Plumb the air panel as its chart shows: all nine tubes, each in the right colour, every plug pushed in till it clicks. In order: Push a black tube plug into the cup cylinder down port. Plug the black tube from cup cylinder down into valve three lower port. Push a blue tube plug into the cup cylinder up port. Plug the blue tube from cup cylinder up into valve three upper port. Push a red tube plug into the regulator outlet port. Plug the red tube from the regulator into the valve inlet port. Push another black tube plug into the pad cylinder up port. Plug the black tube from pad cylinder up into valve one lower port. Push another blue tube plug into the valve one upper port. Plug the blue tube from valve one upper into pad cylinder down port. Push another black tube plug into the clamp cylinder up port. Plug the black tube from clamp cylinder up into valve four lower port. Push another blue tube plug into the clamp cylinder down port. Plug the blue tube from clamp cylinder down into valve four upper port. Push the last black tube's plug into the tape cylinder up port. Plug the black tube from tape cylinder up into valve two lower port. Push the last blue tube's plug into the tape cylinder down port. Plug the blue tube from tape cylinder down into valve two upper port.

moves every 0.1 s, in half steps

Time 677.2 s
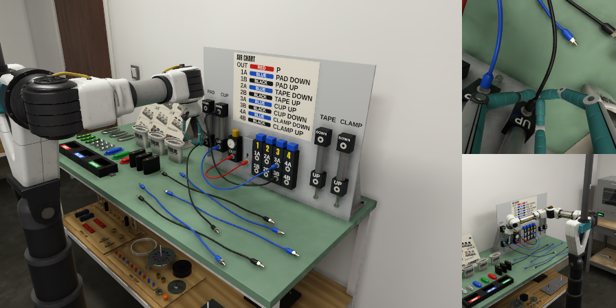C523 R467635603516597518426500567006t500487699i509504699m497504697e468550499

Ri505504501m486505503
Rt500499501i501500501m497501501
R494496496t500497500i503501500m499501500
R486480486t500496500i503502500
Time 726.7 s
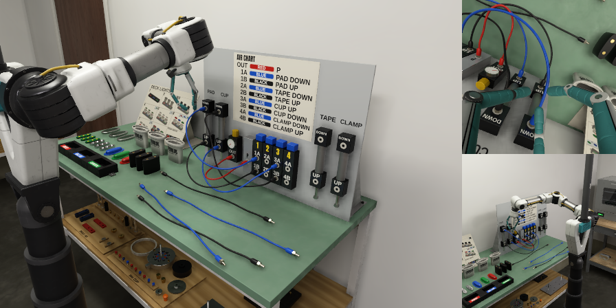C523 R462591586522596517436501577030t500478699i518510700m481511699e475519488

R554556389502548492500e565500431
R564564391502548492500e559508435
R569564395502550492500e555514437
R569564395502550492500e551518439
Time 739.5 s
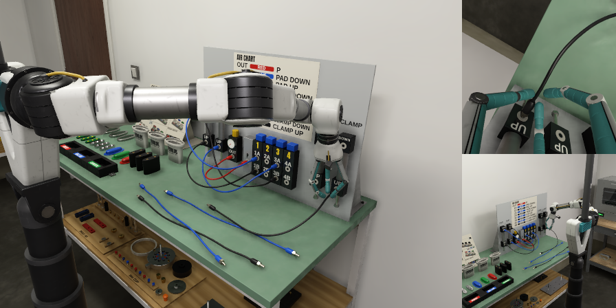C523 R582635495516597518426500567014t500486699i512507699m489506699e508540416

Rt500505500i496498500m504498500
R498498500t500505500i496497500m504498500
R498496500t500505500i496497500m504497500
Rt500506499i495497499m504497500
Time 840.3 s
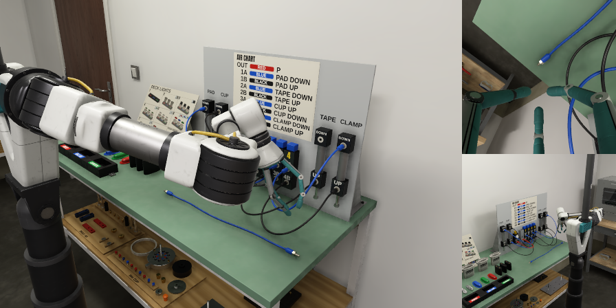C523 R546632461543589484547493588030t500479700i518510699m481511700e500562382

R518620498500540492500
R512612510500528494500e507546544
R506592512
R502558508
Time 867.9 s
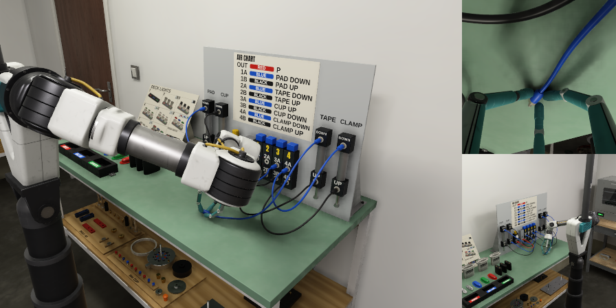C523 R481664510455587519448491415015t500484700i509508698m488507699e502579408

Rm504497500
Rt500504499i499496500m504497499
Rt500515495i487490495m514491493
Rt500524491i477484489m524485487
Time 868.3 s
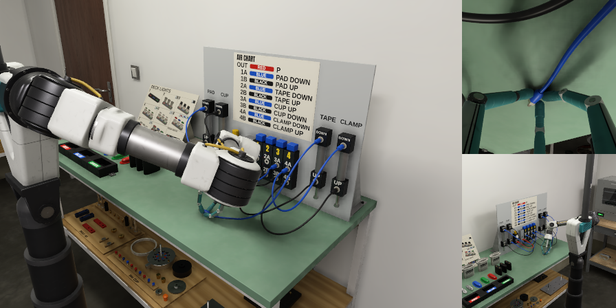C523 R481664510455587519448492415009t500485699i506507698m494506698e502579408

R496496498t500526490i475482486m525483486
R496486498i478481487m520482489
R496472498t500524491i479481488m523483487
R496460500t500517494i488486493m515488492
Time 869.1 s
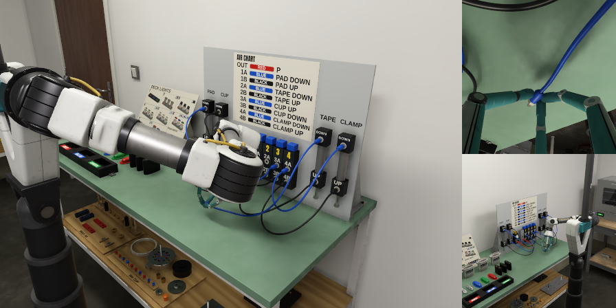C523 R481655510455587519447492415008t500485699i505507697m496506697e503575406

hold
Ri488485493
hold
hold
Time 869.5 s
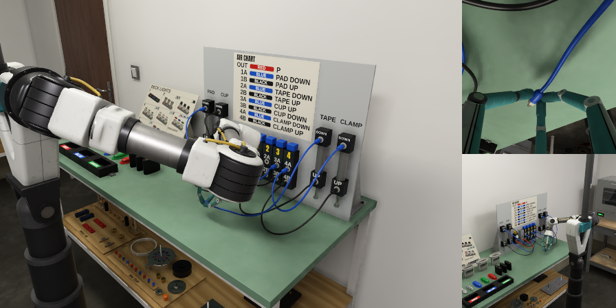C523 R481655510455587519447491415008t500485699i505507697m496506697e503575406

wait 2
R498478500500510498500
R502458502500522498500
R510446502500536498500
R518448504500544498500
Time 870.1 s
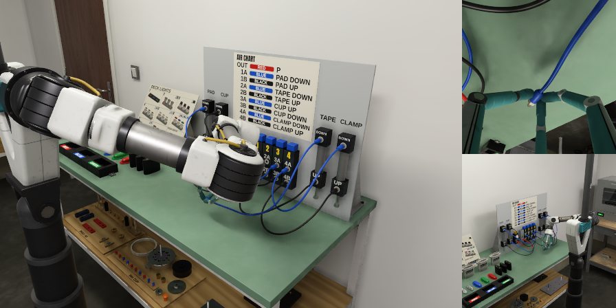C523 R482650511457587523439492421008t500485699i505507697m496506697e503573403

R526454508500548498500
R528458510500550498500i489484493
R530462512500550496500e498478466
R532464514500550496500e498480470
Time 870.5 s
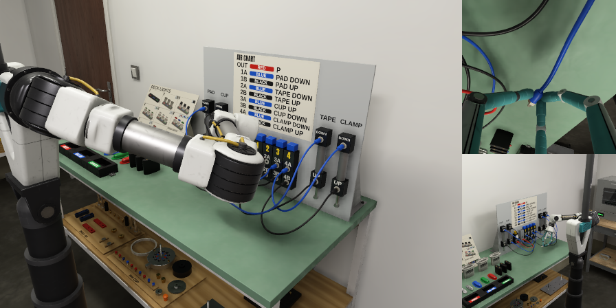C523 R488643513467588534420492441007t500485699i506506698m497506697e503570397

R534466514500548496500e498484476
R534468516500548498500e498488482
R536470515500550498500e498490486
R536470517500550496500m512487493
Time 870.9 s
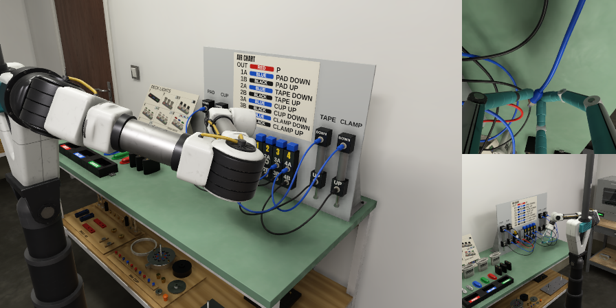C523 R494639515477588541408494462007t500485699i506506698m497506697e503567394

R536472519500550496500
R534476524500550496500
R534478526500550496500
R534482528500550496500
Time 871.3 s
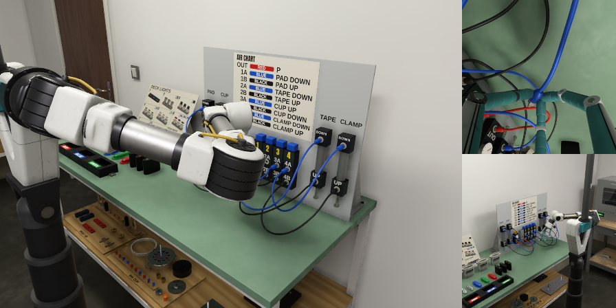C523 R501634519491589545401495491007t500485699i506506698m497506697e503568395

R534482532500550496500
R534486534500550496500
R533488536500550496500
R533492538500550496500m512486493
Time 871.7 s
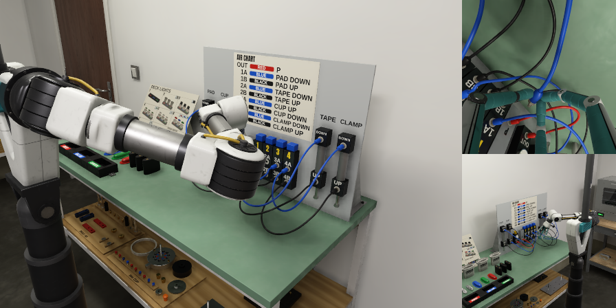C523 R509632524506589545402497519007t500485699i506506698m497506697e504570401

R531494540502550496500
R531496542502550496500
R529498542500550496500
R533498544500548496500
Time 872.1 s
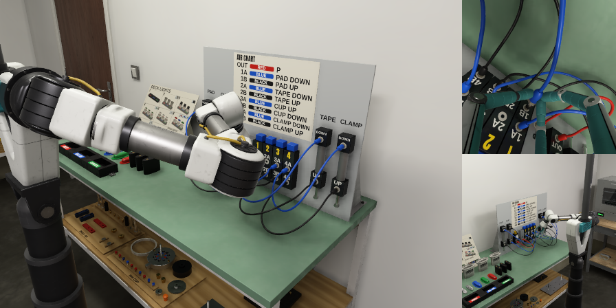C523 R516632531522589541413498549007t500484699i506506698m497506697e504574411

R539500551500540496500i489485494m511485493
R547500559500530496500e501504574
R545500555500518498500e501500564
R539498547
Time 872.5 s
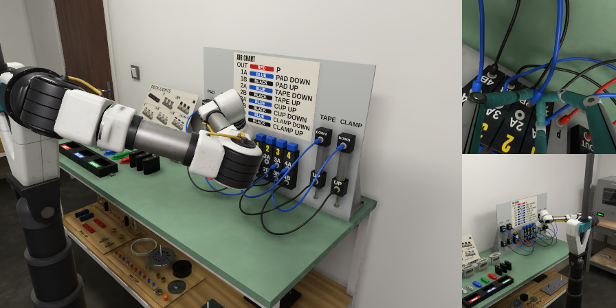C523 R524632540530588535424500565007t500484699i506506698m497506697e504576423

R522498528
hold
hold
R498496500500500498500
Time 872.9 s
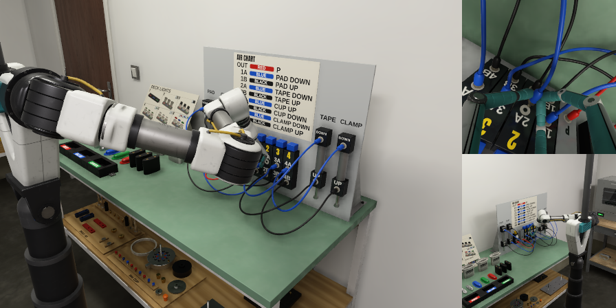C523 R527632544531588535425500566007t500484699i506506698m497506697e504576427

Ri490485493m511484492
hold
R498498504500502500500
R502498510498504502500
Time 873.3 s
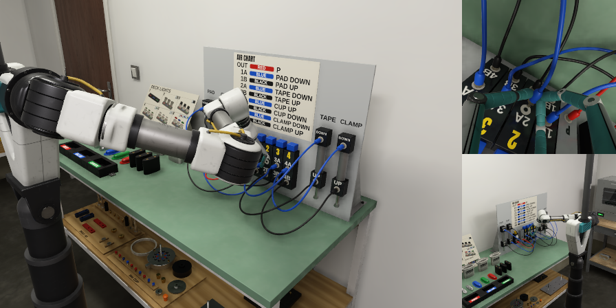C523 R528632544531588535425500567007t500484699i506506698m497505697e504576427

R506498516496504504500
R508496516
R508496514t499520493i491486494m511483492
R506496510
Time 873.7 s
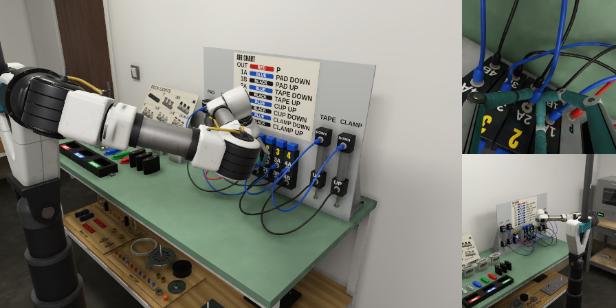C523 R529632546530590533426500568007t500484699i506506698m497505697e504576431

R508496510
R510498512
R510498514
R510498514
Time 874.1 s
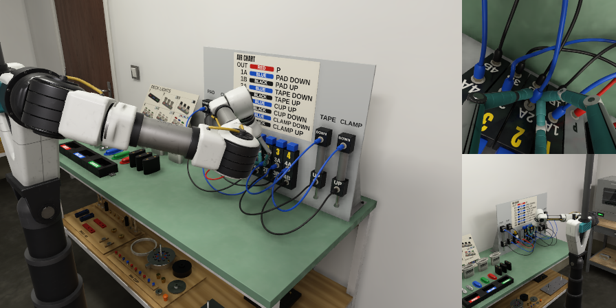C523 R531633548530590533426500568007t500484699i506505698m497505696e504576433

R508496512i488486494m511482492
Rt500523492i484485492m513480491
Rt500525491i481483490m515479489
Rt500526490i480483489m516478488
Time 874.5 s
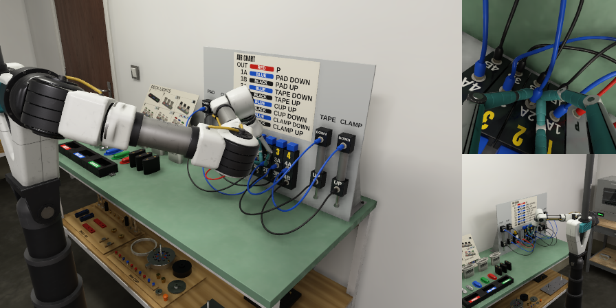C523 R532632549530590533427500568007t500484699i507505698m498505696e503575434

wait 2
R498496502t500513496i490491496m509489495
R496496498t500500501i500500501m500500501
Rt500499500i501500500m499501500
R496498498t500499500i501500500m498501500
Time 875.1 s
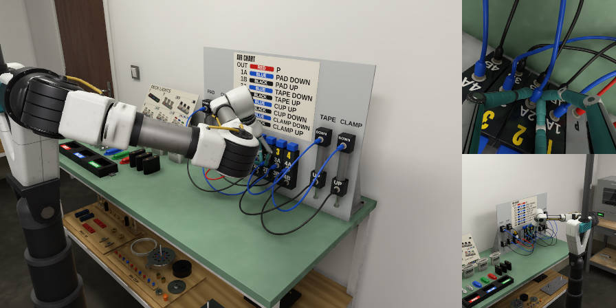C523 R532632549530590533427500568010t500482700i508506699m497505697e503575434

R494498498t500499499i501500499m498501499
R494498496498500500500t500498499i502501499m498501499
R490498492490500508500t500495500i509504500m490504501
R484498488482500516500i511505501m488504502
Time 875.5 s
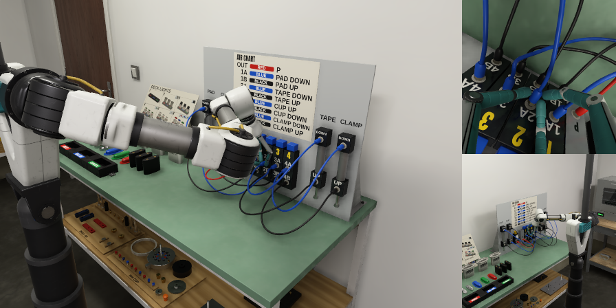C523 R531633548529590532426500568017t500479699i511508698m493507696e503575434

R480496486476500522500t500498501i507503502m490503503
R478496486474498522500t500502500m494502502
R484496488480498516500
hold
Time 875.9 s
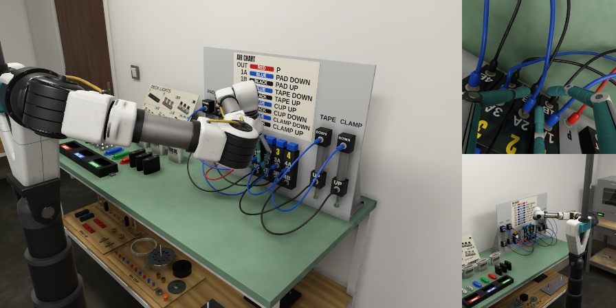C523 R528633545519596521426500567030t500478699i519511700m483511699e503572440

R494498496496500504500m499500500
hold
hold
hold
hold
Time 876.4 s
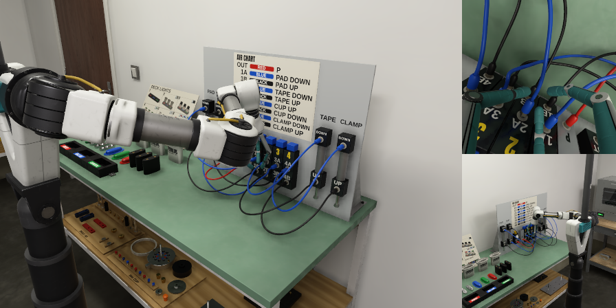C523 R528633544516597518426500567030t500478699i518511700m482511699e503572441

hold
R496496498t500504500i495497500m504498500
R498496496
R498496494t500504500i495497500m504498500
R500496496t500504500i495497500m504497500
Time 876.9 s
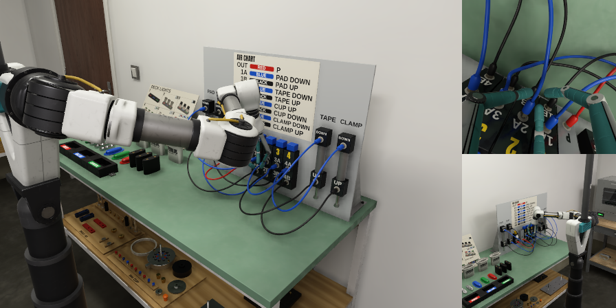C523 R528633544516597518426500567021t500483699i514508700m485509699e503572440

R500496498t500504500i495497500
R502498500t500504500i495497499m504497500
Rt500504500i495497499m504498500
Rt500504500i496497500m504497500
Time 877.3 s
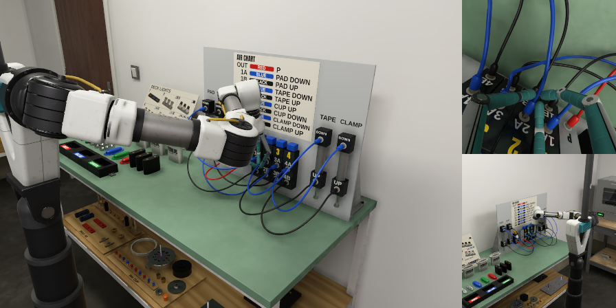C523 R528633544516597518426500567009t500487699i508505699m490507699e503572440

R498496500t500505500i496498500m504497500
R498496502t500505500i495497500m504497500
R498494504t500506500i494497500m504497500
R498494506t500507499i494496499m504496500
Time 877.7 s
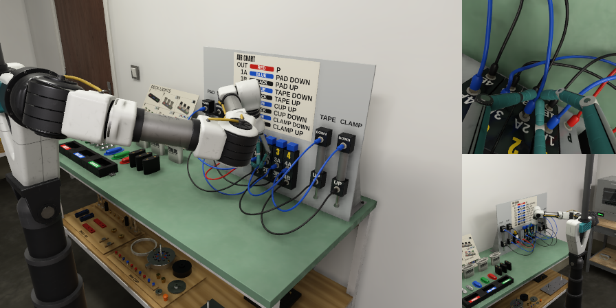C523 R528633544516597518426500567005t500489701i507505701m494505700e503572440

R502494510t500503498i497498498m505496499
R506494512t500502498m506495499
R510494514m506495499
R510494514t500504499i495497498m502497499
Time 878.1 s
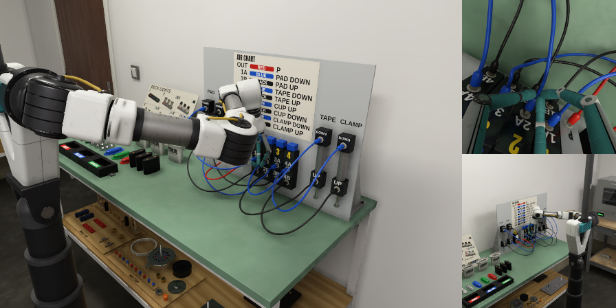C523 R529633545516597517426500567004t500488700i509504701m499504700e503571442

R510494514t500518493i477487489m517487489
R510494514t500533485i459478476m533477477
R510494516t500541479i451472466m543472467
R512494518t500535483i456476472m536475475
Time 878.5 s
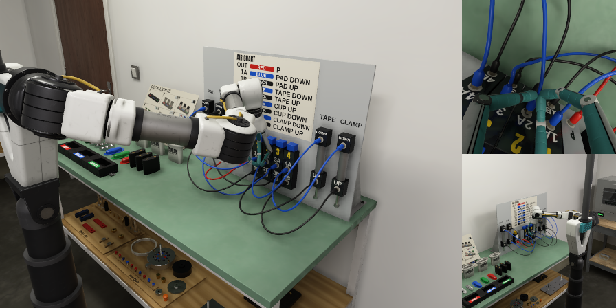C523 R530633545516597517426500567001t500491699i508503700m503502697e503571444

R514494522t500530487i461479478m529479481
R516494524t500525489i467483482m524482485
R506496512t500521492i471485486m519485489
R500496504t500515495i477489490m512489493
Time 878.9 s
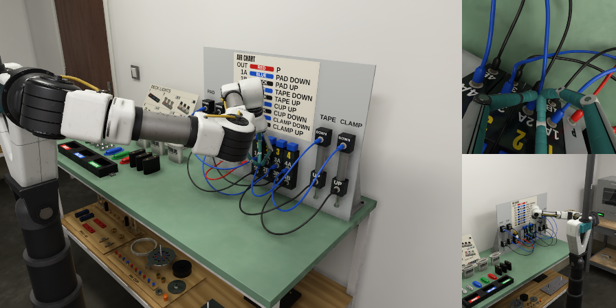C523 R530632546516597517426500568002t500491699i509503701m503502697e502571445

R496498498t500510497i484493493m505493497
R492498496t500507498i487495495m503494498
Rt500508498i486494495
R494498498t500509497i485493494m506494497
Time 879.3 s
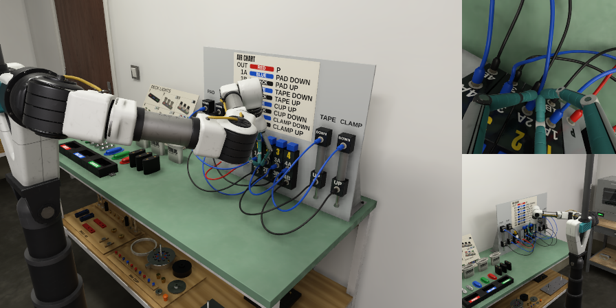C523 R530632546516597518426500567002t500490699i509503701m502502697e503571443

Rt500510497i484492493m507493497
Rt500512496i482491492m509492496
Rt500513496i481491492m510491495
Rt500514495i479490491m511491494
Rt500512496i482491492m509492495
Rt500504498i491497495m499498499
Rt500496500i502503498m488504501
